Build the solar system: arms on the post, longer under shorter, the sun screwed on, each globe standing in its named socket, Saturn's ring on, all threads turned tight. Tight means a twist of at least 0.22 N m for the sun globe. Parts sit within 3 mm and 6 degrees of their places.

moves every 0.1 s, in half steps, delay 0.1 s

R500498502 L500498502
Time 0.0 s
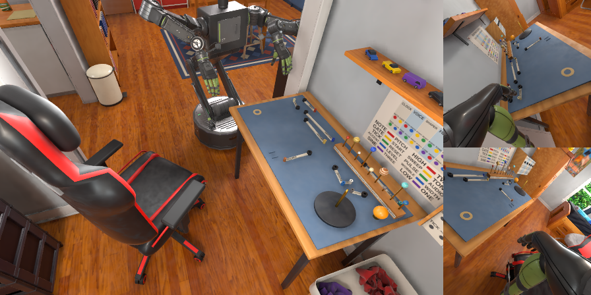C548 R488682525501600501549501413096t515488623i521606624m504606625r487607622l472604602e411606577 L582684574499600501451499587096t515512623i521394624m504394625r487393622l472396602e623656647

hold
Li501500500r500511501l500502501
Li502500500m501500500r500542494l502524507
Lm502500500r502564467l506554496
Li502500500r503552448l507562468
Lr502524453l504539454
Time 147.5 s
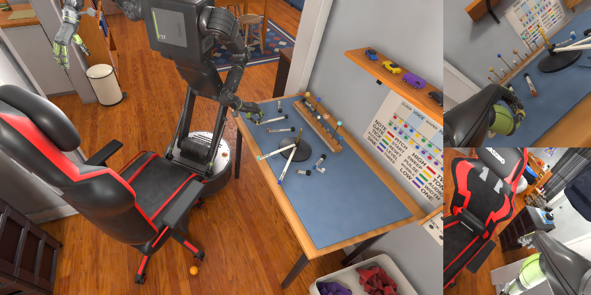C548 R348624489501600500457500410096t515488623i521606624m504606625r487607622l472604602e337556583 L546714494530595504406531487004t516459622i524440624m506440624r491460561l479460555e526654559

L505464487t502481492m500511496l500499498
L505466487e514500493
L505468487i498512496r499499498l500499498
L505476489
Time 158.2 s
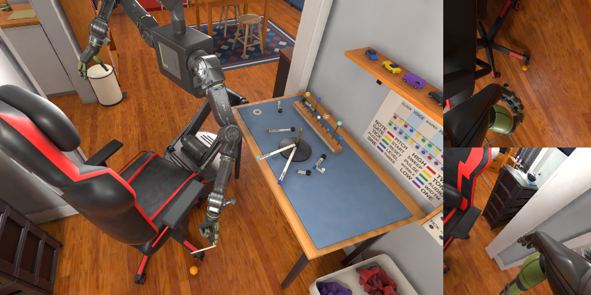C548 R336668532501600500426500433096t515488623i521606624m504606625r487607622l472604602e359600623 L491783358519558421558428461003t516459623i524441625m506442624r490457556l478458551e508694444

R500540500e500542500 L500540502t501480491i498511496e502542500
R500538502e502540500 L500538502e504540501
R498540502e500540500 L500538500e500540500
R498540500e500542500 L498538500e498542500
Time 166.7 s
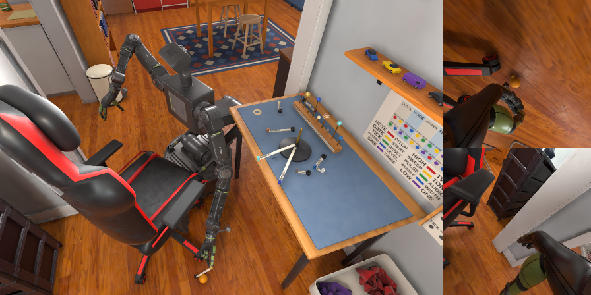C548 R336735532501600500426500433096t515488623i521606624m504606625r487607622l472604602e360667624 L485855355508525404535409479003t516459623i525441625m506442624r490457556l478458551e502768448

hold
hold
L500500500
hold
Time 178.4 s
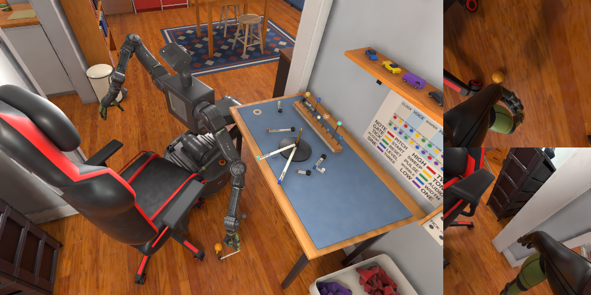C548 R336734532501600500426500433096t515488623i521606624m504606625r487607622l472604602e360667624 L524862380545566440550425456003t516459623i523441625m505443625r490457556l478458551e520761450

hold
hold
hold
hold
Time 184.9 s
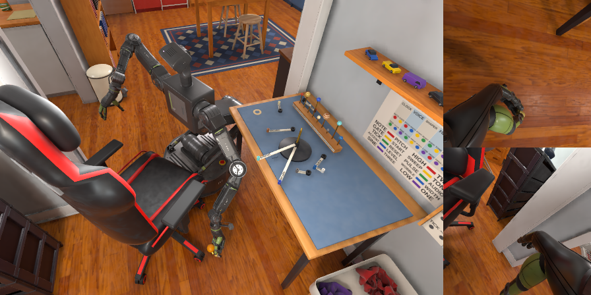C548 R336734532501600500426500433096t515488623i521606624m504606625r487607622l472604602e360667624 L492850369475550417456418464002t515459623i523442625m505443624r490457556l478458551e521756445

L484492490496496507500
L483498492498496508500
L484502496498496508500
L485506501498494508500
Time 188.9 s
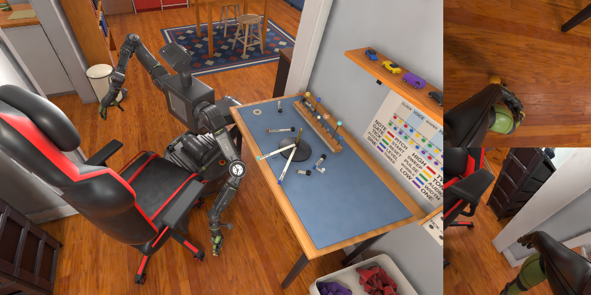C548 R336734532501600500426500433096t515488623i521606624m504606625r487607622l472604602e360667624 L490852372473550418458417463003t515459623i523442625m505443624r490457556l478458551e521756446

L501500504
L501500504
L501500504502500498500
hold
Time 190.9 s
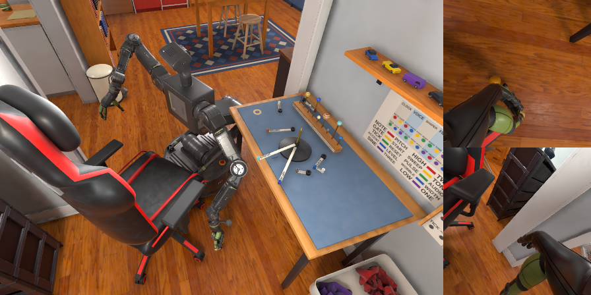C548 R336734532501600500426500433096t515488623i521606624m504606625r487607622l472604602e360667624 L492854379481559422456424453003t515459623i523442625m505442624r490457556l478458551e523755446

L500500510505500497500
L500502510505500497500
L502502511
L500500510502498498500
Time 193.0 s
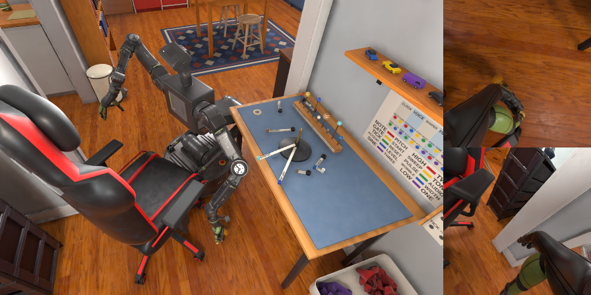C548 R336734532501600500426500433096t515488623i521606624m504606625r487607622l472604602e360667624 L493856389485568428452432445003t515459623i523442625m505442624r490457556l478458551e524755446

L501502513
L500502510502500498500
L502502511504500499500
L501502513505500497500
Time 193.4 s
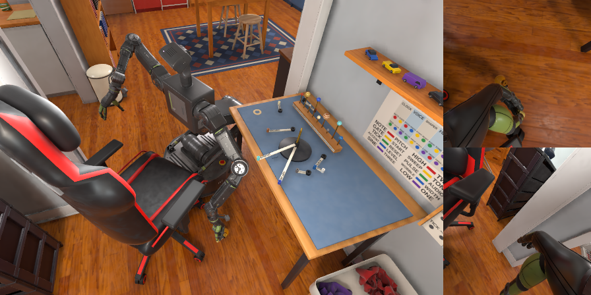C548 R336734532501600500426500433096t515488623i521606624m504606625r487607622l472604602e360667624 L494857392486570430451434443003t515459623i523442625m505442624r490457556l478458551e524755447

L501502513505500497500e503504507
L499502512504500499500
L501502513504500499500
L502502511502500498500
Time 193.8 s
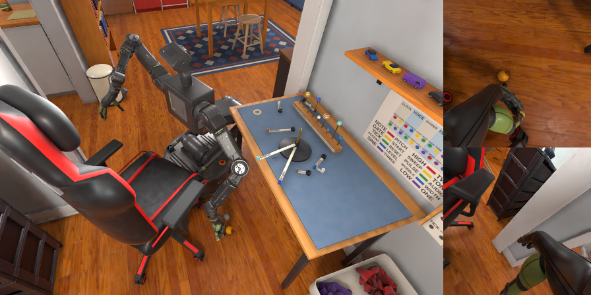C548 R336735532501600500426500433096t515488623i521606624m504606625r487607622l472604602e360667624 L494857395487573432450437441003t515459623i523442625m505442624r490457556l478458551e525755447

L502502509503500497500
L500500508
L501500506502500498500
L501502506
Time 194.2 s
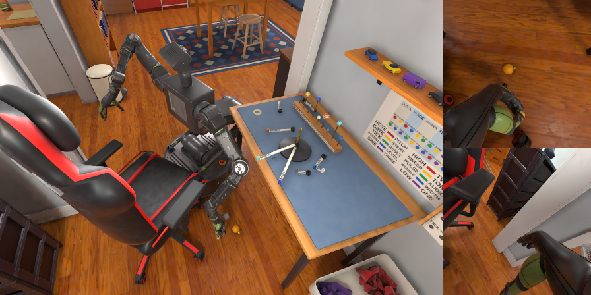C548 R336734532501600500426500433096t515488623i521606624m504606625r487607622l472604602e360667624 L494858397488574434449438440003t515459623i523442625m505442624r490457556l478458551e525755448

L501500506502500498500
hold
hold
hold
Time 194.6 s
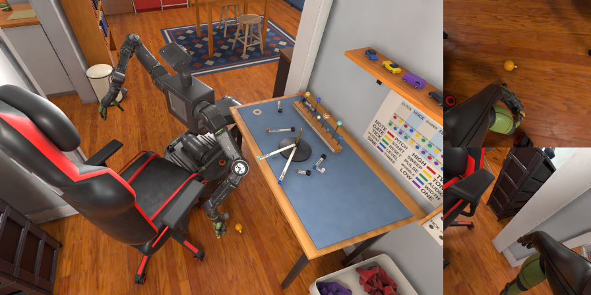C548 R336734532501600500426500433096t515488623i521606624m504606625r487607622l472604602e360667624 L495858398489575435448440439003t515459623i523442625m505442624r490457556l478458551e525755448

hold
hold
hold
hold
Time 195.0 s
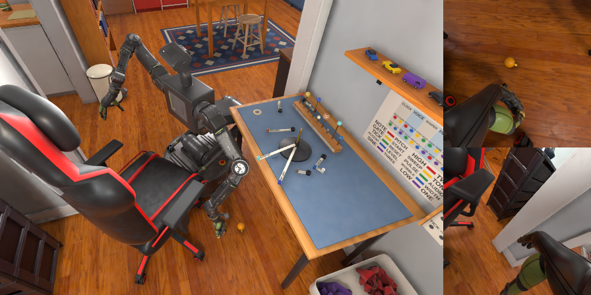C548 R336734532501600500426500433096t515488623i521606624m504606625r487607622l472604602e360667624 L495858398489575435448440439003t515459623i523442625m505442624r490457556l478458551e525755448

hold
hold
hold
L500500500
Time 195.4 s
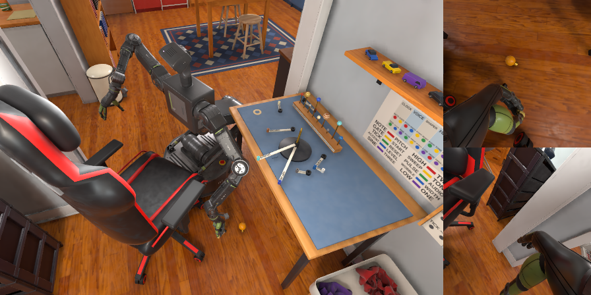C548 R336734532501600500426500433096t515488623i521606624m504606625r487607622l472604602e360667624 L495858398489575435448440439003t515459623i523442625m505442624r490457556l478458551e525755448

hold
hold
L516492475501488496500
L534486450501478494500
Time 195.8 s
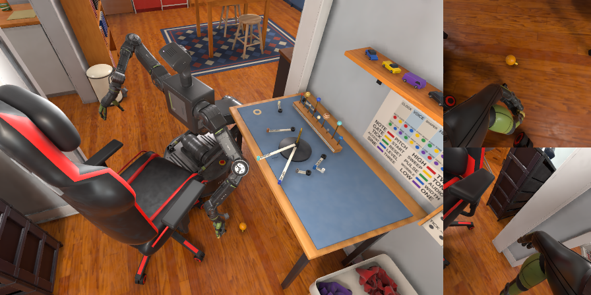C548 R336734532501600500426500433096t515488623i521606624m504606625r487607622l472604602e360667624 L495858398490575435449440439003t515459623i523442625m505442624r490457556l478458551e524756447

L545476436502470492500
L550468433502468490500
L553466438502472490500
L554474451503476488500
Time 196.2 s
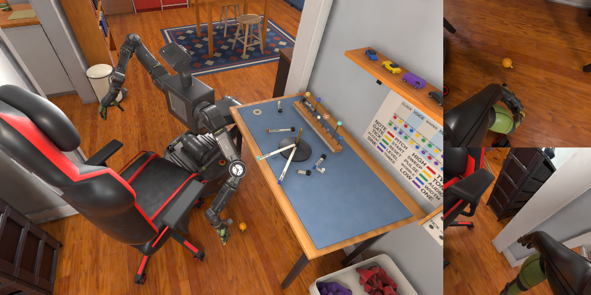C548 R336734532501600500426500433096t515488623i521606624m504606625r487607622l472604602e360667624 L506853383509576435460444428003t515459623i523442625m505442624r490457556l478458551e519755442

L552482462503482488500
L545488473502488492500
L528494486
L507496495498498498500
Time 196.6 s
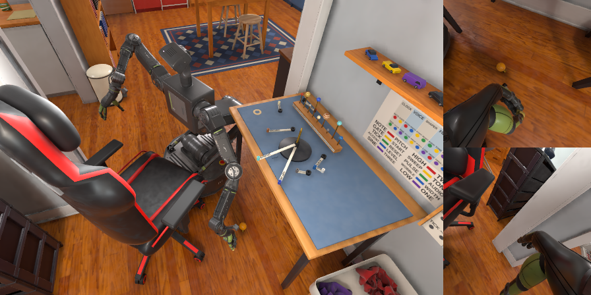C548 R336734532501600500426500433096t515488623i521606624m504606625r487607622l472604602e360667624 L517849376522576439465447423003t515459623i523442625m505442624r490457556l478458551e514755440

hold
hold
hold
R498496500 L500496500
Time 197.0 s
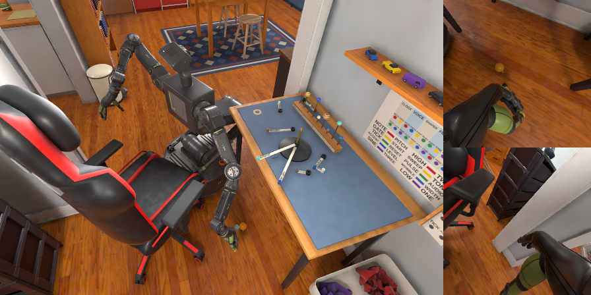C548 R336734532501600500426500433096t515488623i521606624m504606625r487607622l472604602e360667624 L517849376523575438465447423003t515459623i523442625m505442624r490457556l478458551e514755440

R498490500e500492500 L500490500e500494502
R498484500e500484500 L500482500e498486502
R498478500e500476500 L500476500e498478500
R500474500e500472500 L500472500e498472500
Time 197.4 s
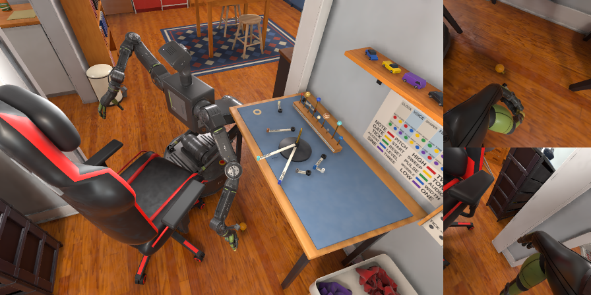C548 R336731532501600500426500433096t515488623i521606624m504606625r487607622l472604602e360664624 L517846376523575438465447423003t515459623i523442625m505442624r490457556l478458551e514752440

R500466500e500466500 L498464500e498466500
R498460500e500460500 L498458500e500460500
R498456500e502458500 L500454500e504456499
R498450500e504456501 L500448500e508452500
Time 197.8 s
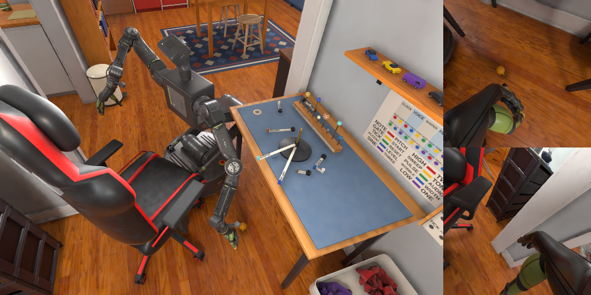C548 R336722532501600500426500433096t515488623i521606624m504606625r487607622l472604602e360656624 L517837375523575438465447423003t515459623i523442625m505442624r490457556l478458551e515743440

R498448500e503456503 L500448500e508454500
R498456500e502460500 L500454500e502458500
R500462500e500460500 L498460500e498462500
R500462500e500460500 L498460500e498462500
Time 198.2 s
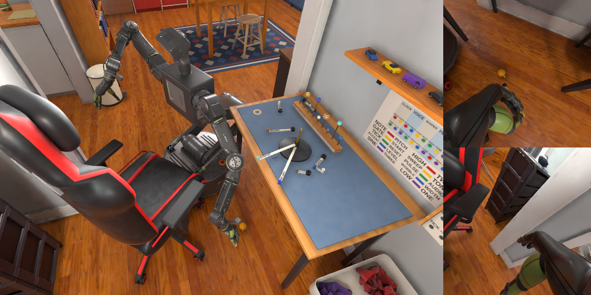C548 R336712532501600500426500433096t515488623i521606624m504606625r487607622l472604602e361646624 L517827375523575438465447423003t515459623i523442625m505442624r490457556l478458551e516734440

R498462502e500462502 L500460500e500460500
R498462502e500462502 L500460502e498460500
R498462500e500460500 L500460502t503478490m501511495e498460500
R498458500e500458500 L498456500e500460500
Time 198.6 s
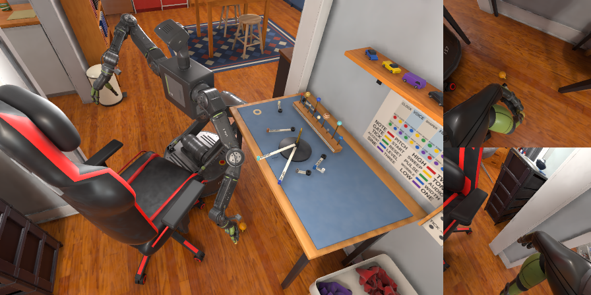C548 R336704532501600500426500433096t515488623i521606624m504606625r487607622l472604602e360637624 L517818376523575438465447423003t515459623i523442625m505442624r490457556l478458551e516725440

R498458500e500458500 L498456498e498460500
R500458500e500458500 L500456500e500458500
R500460500e500460500 L500458502e500460500
R498460500e500460500 L500460500e498460500
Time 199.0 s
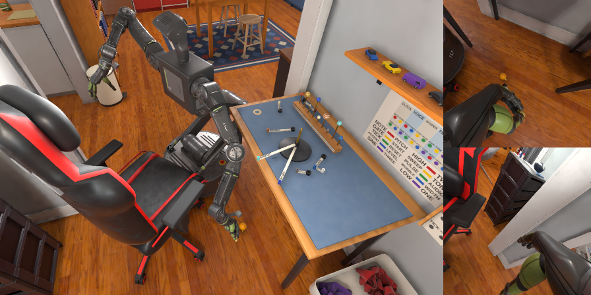C548 R336694532501600500426500433096t515488623i521606624m504606625r487607622l472604602e360628624 L517809376523575438465447423003t516459623i524442625m506442625r490457556l478458551e516715440

R498462500e500462500 L500462500e498462500
R498462500e500462500 L498460500e500462500
R498460502e500462500 L500458500e500462500
R498462502e500460500 L500460500e498460500
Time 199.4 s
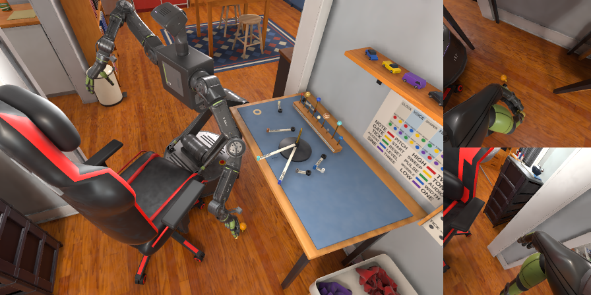C548 R336686532501600500426500433096t515488623i521606624m504606625r487607622l472604602e360620624 L517801375522575438465447423003t516459623i524441625m506442625r490457556l478458551e516707440

R500458500e502458500 L500456502e500458500
R500458500e500458500 L498456500e500458500
R498460500e500460500 L500458500e498460500
R498458502e500460500 L500458500e500460500
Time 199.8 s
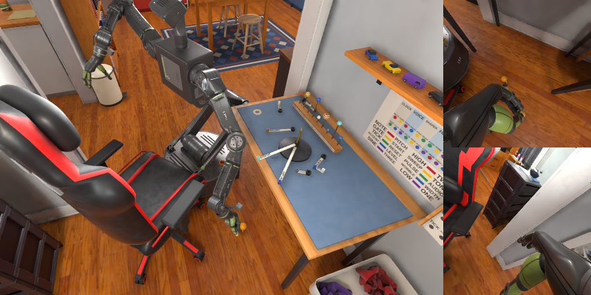C548 R336677532501600500426500433096t515488623i521606624m504606625r487607622l472604602e360611624 L517791375523575438465447423003t516459623i524441625m506442625r490457556l478458551e516698440

R500458502e500460500 L500456500e500460500
R500458500e500458500 L500456500e500458500
R498462500e500460500 L498460502e498460500
R498458500e500460500 L498456500e500460500
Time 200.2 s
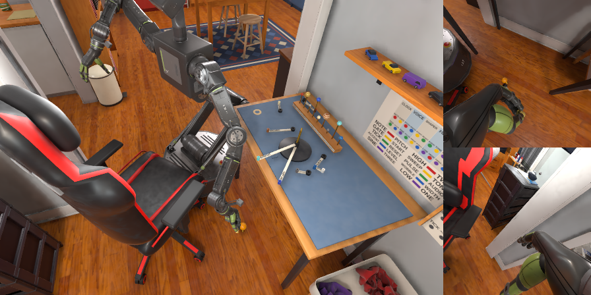C548 R336668532501600500426500433096t515488623i521606624m504606625r487607622l472604602e360601624 L517782376523575438465447423003t516459623i524441625m506442625r490457556l478458551e516689440

R498460502e500460500 L500458500e498460500
R500456502e502458500 L500456500e500458500
R500460500e500460500 L498460502e498460500
R500460500e500460500 L500458502e500460500
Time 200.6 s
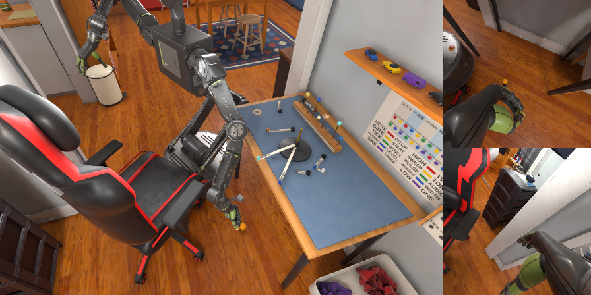C548 R336658532501600500426500433096t515488623i521606624m504606625r487607622l472604602e360592624 L517773375523575438465447423003t516459623i524441625m506442625r490457556l478458551e516680440

R498460500e500460500 L500458500e500460500
R498458502e500460500 L500456500e500460500
R500460502e500460500 L500458500e498460500
R500458502e500460500 L500458502e500460500
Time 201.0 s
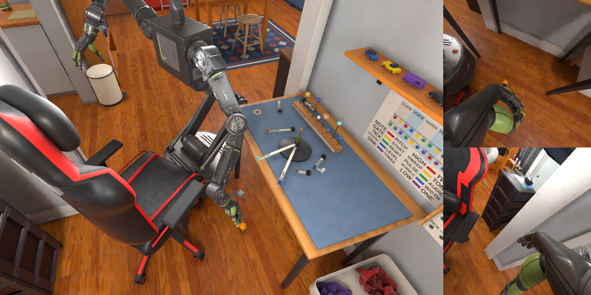C548 R336650532501600500426500433096t515488623i521606624m504606625r487607622l472604602e360584624 L517764375523575438465447423003t516459623i524441625m506442625r490457556l478458551e516671440

R500458502e500460500 L500458500e500460500
R498460500e500460500 L500458500e500460500
R500462500e500460500 L500458500e500460500
R500462502e500460500 L500460502e496462499
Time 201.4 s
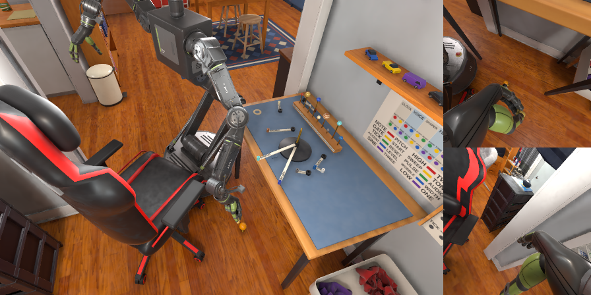C548 R336641532501600500426500433096t515488623i521606624m504606625r487607622l472604602e360575624 L517756375523575438465447423003t516459623i524441625m506442625r490457556l478458551e516662440

R500468502e496462499 L500468502e490466500
R500476502e496470499 L498474502e490474500
R498482502e498480500 L498480500e496482501
R500488502e500488500 L500486500e500490500
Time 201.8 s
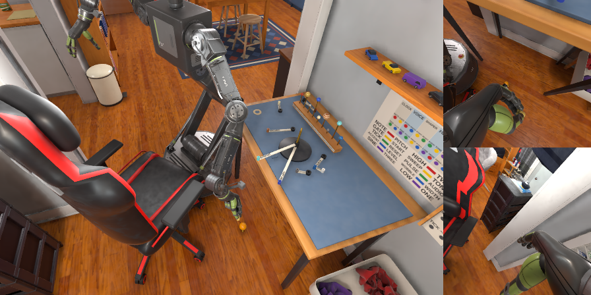C548 R336635532501600500426500433096t515488623i521606624m504606625r487607622l472604602e360568624 L517750375523575438465447423003t516459623i524441625m506442625r490457556l478458551e514656440

hold
hold
R500496502
Lt501479491
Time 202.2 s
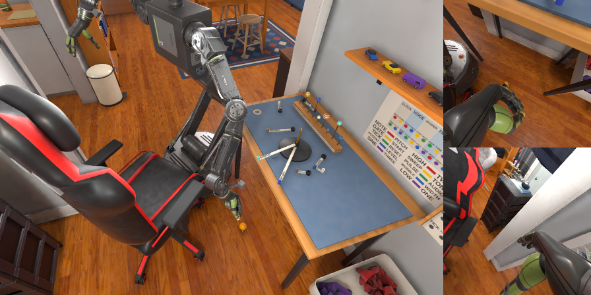C548 R336635532501600500426500433096t515488623i521606624m504606625r487607622l472604602e360567624 L517750375523575438465447423003t516459623i524441625m506442625r490457556l478458551e514655440

hold
hold
R500488500e500490500 L500486500e500488500
R500470500e500472500 L500470500e500470500
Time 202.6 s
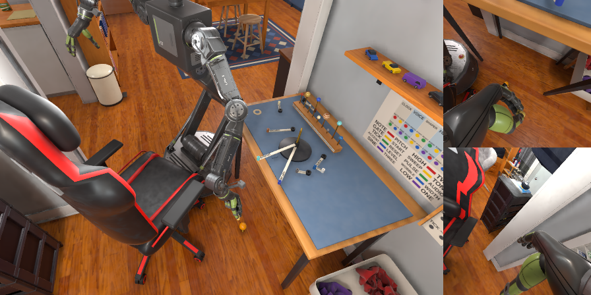C548 R336634532501600500426500433096t515488623i521606624m504606625r487607622l472604602e360567624 L517749375523575438465447423003t516460623i524442625m506442625r490457556l478458551e514654440

R500458502e502460500 L500456500e502458500
R500456502e502458502 L500454502e504456501
R500460502e500460500 L500458502e500460500
R500472502e498470500 L500472502e494472501
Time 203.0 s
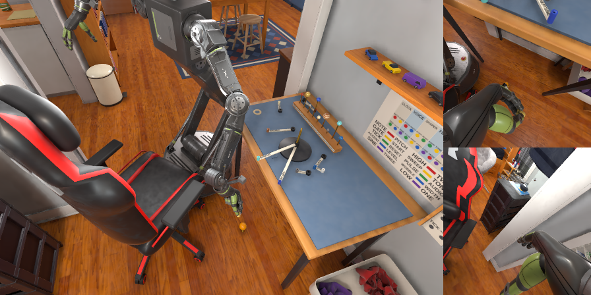C548 R336625532501600500426500433096t515488623i521606624m504606625r487607622l472604602e360558624 L517739375523575438465447423003t516460623i524442625m506442625r490457556l478458551e515645440

hold
hold
hold
hold
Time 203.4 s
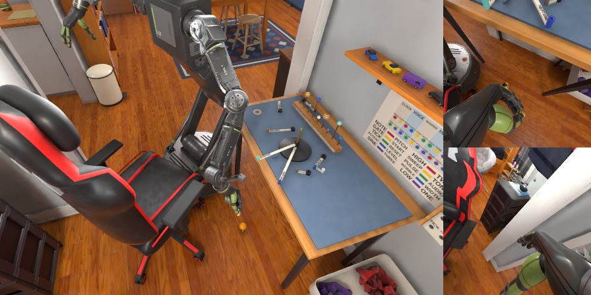C548 R336624532501600500426500433096t515488623i521606624m504606625r487607622l472604602e360556624 L517738375523575438465447423003t516460623i524442625m506442625r490457556l478458551e514644440

hold
L493482529512496503500
L485468556523492505500
L485454568527492506500
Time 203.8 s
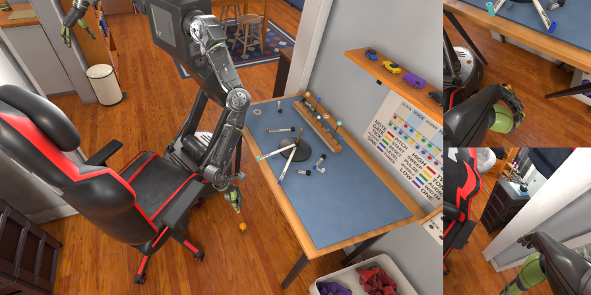C548 R336623532501600500426500433096t515488623i521606624m504606625r487607622l472604602e360556624 L516735382523581446468453417003t516460623i524442625m506442625r490457556l478458551e519641440

L483446574531492509500
L485440577533494509500
L485438575533496509500
L485436575533500507500
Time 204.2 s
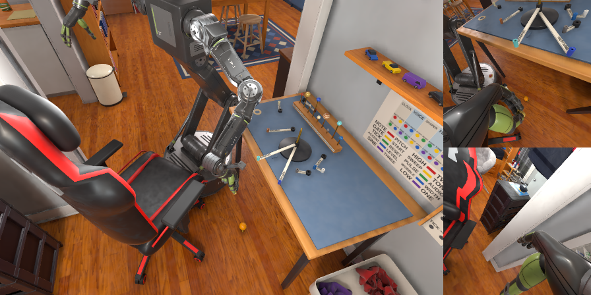C548 R336623532501600500426500433096t515488623i521606624m504606625r487607622l472604602e360556624 L513724398520592466474472408003t516460623i524442625m506442625r490457556l478458551e529631440

L485436575533502507500
L487440575530504505500
L490444580529506500500
L497450585528510496500
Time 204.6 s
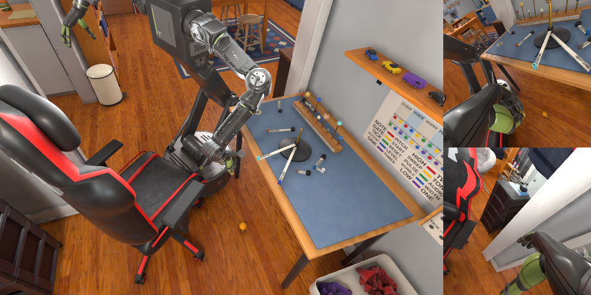C548 R336623532501600500426500433096t515488623i521606624m504606625r487607622l472604602e360556624 L510711416517598487471492405003t516460623i524442625m506442625r490457556l478458551e535619439

L503458587524514493500
L511464589521518488500
L518470592518522486500
L526478592513526487500
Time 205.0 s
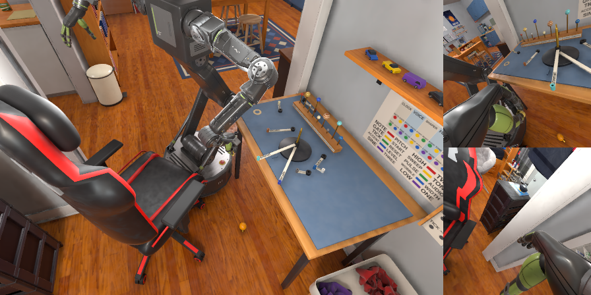C548 R336623532501600500426500433096t515488623i521606624m504606625r487607622l472604602e360556624 L513703435524597499458509410003t516460623i524442625m506442625r490457556l478458551e536609438

L535486590511530486500
L539494589508532490500
L544502588507534495500
L549508583510534502500
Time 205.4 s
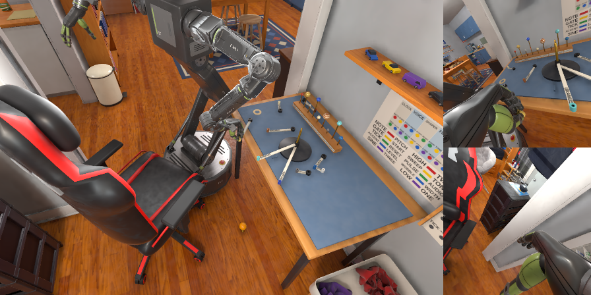C548 R336623532501600500426500433096t515488623i521606624m504606625r487607622l472604602e360556624 L522702455530595498439518423003t516460623i524442625m506442625r490457556l478458551e537605437

L551514581513532507500
L557520576516528512500
L558522570519524515500
L551518555518520512500
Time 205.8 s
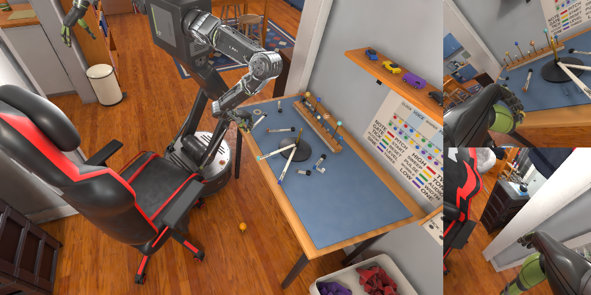C548 R336623532501600500426500433096t515488623i521606624m504606625r487607622l472604602e360556624 L535706472522597503422520441003t516460623i524442625m506442625r490457556l478458551e537604438

L542512540514514509500
L524506522509508506500
hold
hold
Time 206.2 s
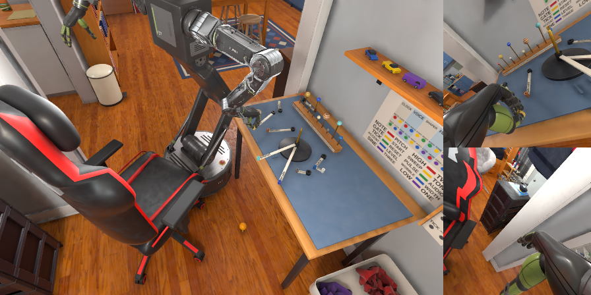C548 R336623532501600500426500433096t515488623i521606624m504606625r487607622l472604602e360556624 L540708478518598509417520448003t516460623i524442625m506442625r490457556l478458551e538603438

hold
hold
L496516516504498499500
L495532530506496499500
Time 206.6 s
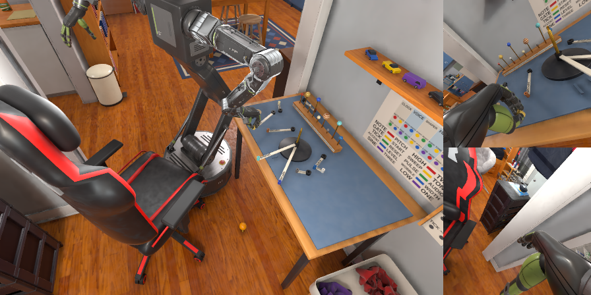C548 R336623532501600500426500433096t515488623i521606624m504606625r487607622l472604602e360556624 L540710479518598510417521448003t516460623i524442625m506442625r490457556l478458551e539605440

L498538526506496499500
L499536514
L499522506
L500506502
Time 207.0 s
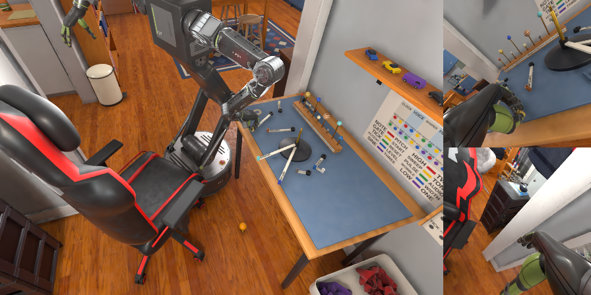C548 R336623532501600500426500433096t515488623i521606624m504606625r487607622l472604602e360556624 L540717483518597513418522447003t516460623i524442625m506442625r490457556l478458551e542614445

hold
L498498500
Lt501478490i498512496
L500502500
L500508500
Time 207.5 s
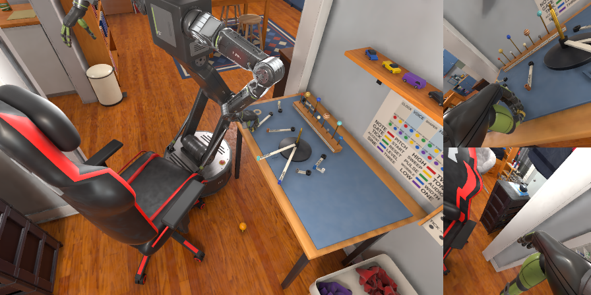C548 R336623532501600500426500433096t515488623i521606624m504606625r487607622l472604602e360556624 L540717483518597513418522447003t516459623i524441625m506442625r490457556l478458551e542614445

L500510500
L498508500
L498508500
L500498500
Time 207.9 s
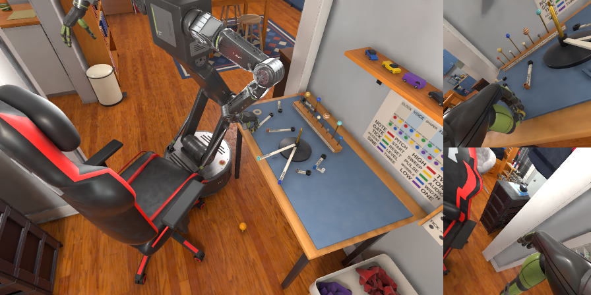C548 R336623532501600500426500433096t515488623i521606624m504606625r487607622l472604602e360556624 L540719483518597513418523447002t516459623i525441626m506442625r490457556l478458551e543616446

hold
hold
hold
hold
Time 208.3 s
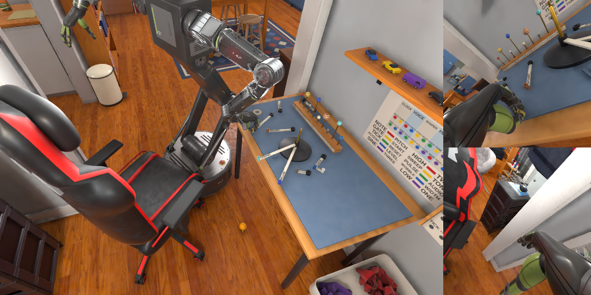C548 R336623532501600500426500433096t515488623i521606624m504606625r487607622l472604602e360556624 L540719483518597513418522447003t516459623i525441626m506442625r490457556l478458551e543616446

hold
L498498500t500488495i498507497m500507497
Lt500499500i500501500m500501500
Lt500502500i500498500m500498500
Lt500504500i500496500m500496500
Lt500509500i500492500m500492500r500501502l500501501
Lt499511501i500493500m500491500r500502504l500502504
Li499496500m501495500r500503505l501502506
